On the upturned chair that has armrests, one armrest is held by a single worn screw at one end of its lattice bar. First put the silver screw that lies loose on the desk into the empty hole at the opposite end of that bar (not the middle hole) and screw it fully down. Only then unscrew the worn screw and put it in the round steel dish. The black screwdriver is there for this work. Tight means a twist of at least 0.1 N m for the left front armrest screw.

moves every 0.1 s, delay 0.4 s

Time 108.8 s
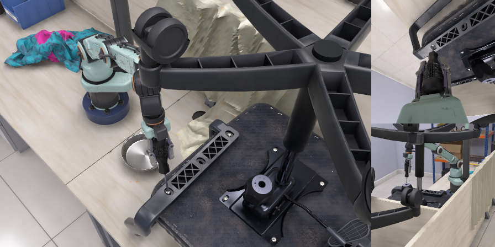C552 R486676364509598482589500545028e457656427

R529490537506554485500
R533493542508561484500e519488527
R534495543509564484500e521494525
R535496543510565484500e522497524
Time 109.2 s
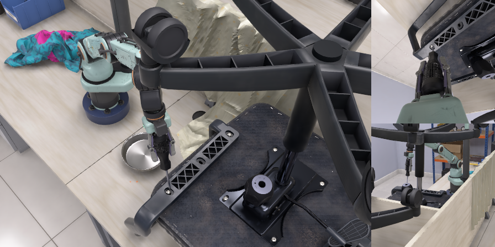C552 R489673368512597481596494528028e458652431

R535497542511565485500e519496524
R536498542512565485500e516496524
R536499541513565486500e515497522
R537500540514565487500e516500521
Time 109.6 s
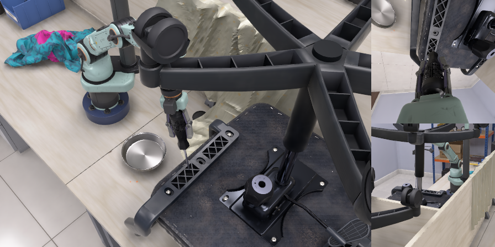C552 R499671381516597480589477460028e464649440

R537501539515565487500e516502519
R536501538515563488500e515503517
R530501532513553489500e512503514
R523501524510541492500e508502510
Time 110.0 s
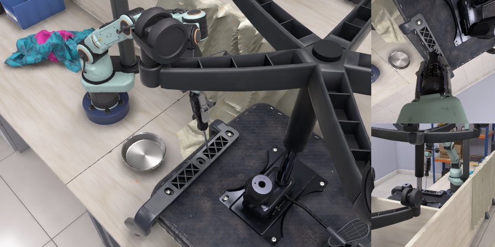C552 R510671393517597481544475413028e468648446

R514501514507525495500e504500506
Re501500503
hold
hold
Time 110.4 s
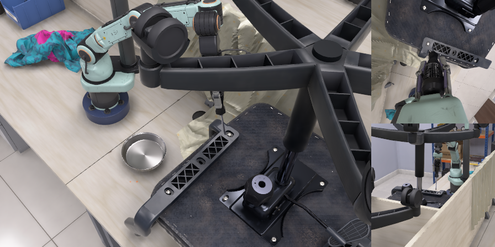C552 R521671404519597484479489403028e473649451

R500499500
hold
hold
hold
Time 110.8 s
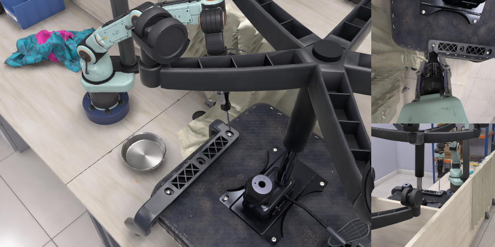C552 R523671407519597486463494407028e474649453

R501501499500500501500
R502503498501501502500
R504504497502501503500
R504504496503501504500e505510492
R504505496503500504500
R503505496502500503500
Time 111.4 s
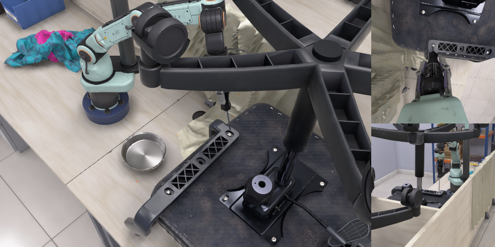C552 R523671406519597486463494407028e474649453

R502506497502500502500e501504495
R501506498e499499499
R500506499e497495502
R500505500e497494503
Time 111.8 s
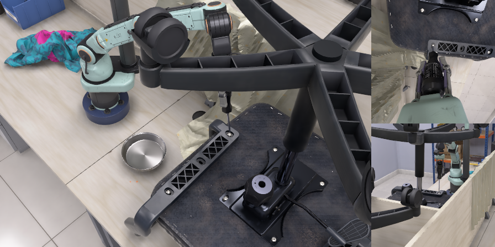C552 R525673405514598489463495407028e476653450

Re497496502
hold
hold
hold
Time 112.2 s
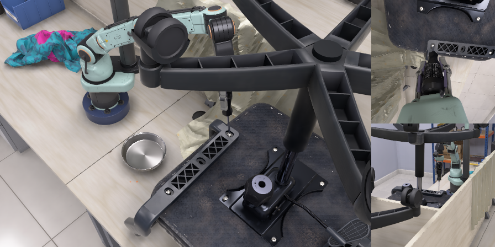C552 R525675405514599490463496407028e476653449

hold
R501502499499496501500
R501502499496476503500
R500502499493453505500
R500502499491435506500
R500502499490426507500
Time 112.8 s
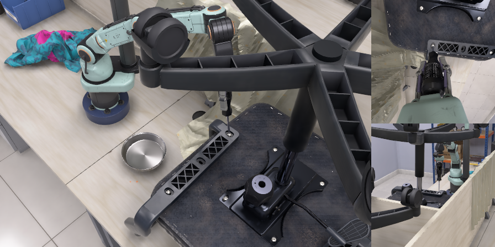C552 R525675405514599490463496407028e475652450

R501502500489423508500
R501502500489422508500
R500502500489421509500
R500502500489421509500
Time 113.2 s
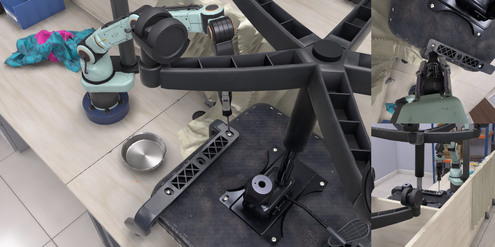C552 R525675405514599490501490401028e473649450

R500502500489421509500
R499502500489421509500
R499502499490421509500
R499502499490421509500
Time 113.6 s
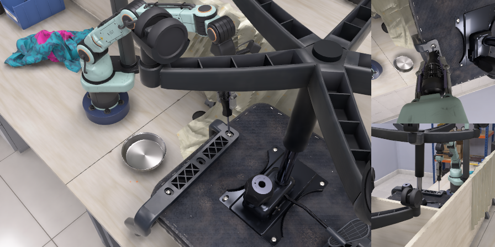C552 R525675405514598490582483446028e467645450

R499502499489421509500
R499502500489421509500
R499502500489421509500
R499502499489421510500e507518483
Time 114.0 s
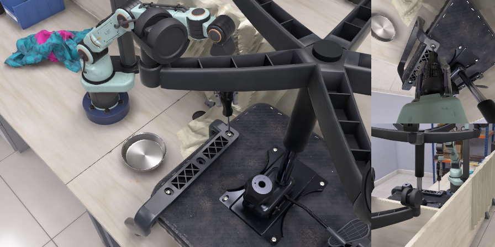C552 R525675405514598489597488519028e466644449

R499502499489421510500e508520482
R499502499489421509500e508518485
R498502499489422509500e505511491
R499502499488422509500e503506496
